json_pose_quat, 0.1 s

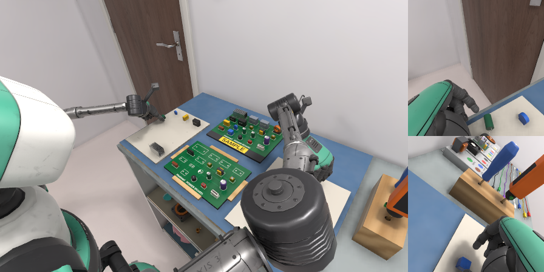R 670 -268 60, 0 0 -100, 0 -100 0, 21, tips 15 21 124, 15 71 125, 7 44 74, -10 40 66, -21 39 59. L 594 375 38, 51 -6 -86, -16 -99 -3, 22, tips 15 -21 124, 16 -73 126, 7 -43 74, -10 -40 66, -21 -39 59. Base. Camera 221 -344 551, 50 58 -64, 69 -71 -10
{"right": {"position": [0.670, -0.268, 0.060], "rotation": [0.002, 1.000, -0.001, -0.001], "gripper": 0.021, "thumb": [0.015, 0.021, 0.124], "index": [0.015, 0.071, 0.125], "middle": [0.007, 0.044, 0.074], "ring": [-0.010, 0.040, 0.066], "little": [-0.021, 0.039, 0.059]}, "left": {"position": [0.594, 0.375, 0.038], "rotation": [0.007, 0.961, -0.080, 0.265], "gripper": 0.022, "thumb": [0.015, -0.021, 0.124], "index": [0.016, -0.073, 0.126], "middle": [0.007, -0.043, 0.074], "ring": [-0.010, -0.040, 0.066], "little": [-0.021, -0.039, 0.059]}, "base": [0.000, 0.000, 0.000]}

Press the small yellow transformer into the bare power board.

{"right": {"thumb": [0.015, 0.022, 0.124], "ring": [-0.010, 0.040, 0.065]}, "left": {"position": [0.594, 0.375, 0.040], "gripper": 0.023, "thumb": [0.015, -0.020, 0.124], "index": [0.015, -0.073, 0.126], "middle": [0.006, -0.044, 0.074]}}
